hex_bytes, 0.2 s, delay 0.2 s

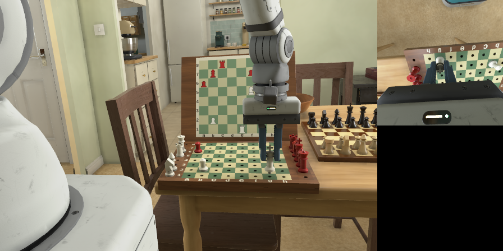R 158 249 614, 0 100 -1, -99 0 17, 17. Base. Camera 1075, -2 27 96, 100 7 0

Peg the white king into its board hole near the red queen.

7FA809845800800800FFF800800800
